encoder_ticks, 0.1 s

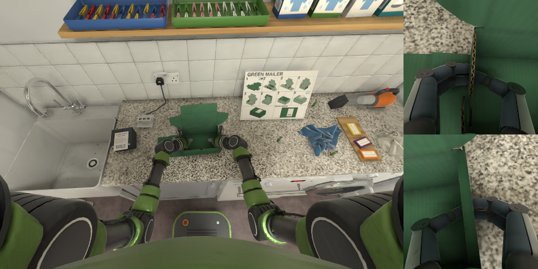R joints -8 1 82 47 -54 61, 583 -97 13, 61 2 -79, 5 -100 2, 6, tips 0 -12 128, 12 10 129, -12 11 130. L joints -7 -2 84 47 -47 64, 577 115 13, 64 4 -77, 7 -100 0, 0, tips 0 7 129, 12 -8 130, -12 -8 130. Torso joints 816. Base. Head 0 60. Camera 94 1 895, 50 0 -86, 0 -100 0
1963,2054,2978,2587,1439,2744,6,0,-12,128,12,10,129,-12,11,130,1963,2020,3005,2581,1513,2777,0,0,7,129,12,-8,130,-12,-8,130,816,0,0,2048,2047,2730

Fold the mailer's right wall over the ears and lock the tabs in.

1949,2012,2977,2660,1553,2608,0,0,-3,123,12,4,126,-12,4,127,1964,2019,3010,2580,1511,2778,1,0,6,128,12,-7,129,-12,-7,129,815,0,0,2048,2047,2730
